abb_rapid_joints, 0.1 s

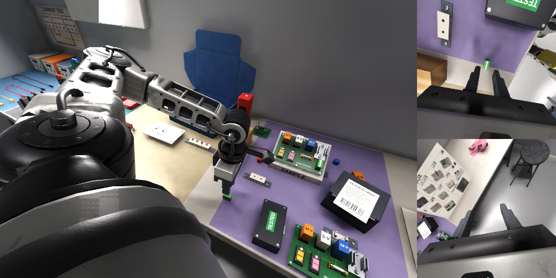R joints 127 86 -83 122 -95 106 53, 367 -408 1246, 55 -22 -81, -37 -93 1, 60. L joints 78 79 -102 125 -106 72 -10, 315 318 891, 0 0 -100, -86 -52 0, 28. Torso joints 461. Base. Head 57 40. Camera 86 71 1344, 42 64 -64, 84 -55 0
T_ROB_R: MoveAbsJ [127.4,85.6,-82.6,122.4,-94.9,106.4,52.6], vmax, fine, tool0;
T_ROB_R: g_MoveTo 59.6;
T_ROB_L: MoveAbsJ [78.1,79.2,-102.4,125.4,-106.3,71.7,-9.8], vmax, fine, tool0;
T_ROB_L: g_MoveTo 28.0;
Set_torso [461.1];
Set_base [0.0,0.0,0.0];
Set_head [57.0,40.1];

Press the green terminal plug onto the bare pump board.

T_ROB_L: MoveAbsJ [74.8,77.6,-103.9,123.2,-109.5,68.0,-9.1], vmax, fine, tool0;
Set_base [0.0,0.1,0.0];
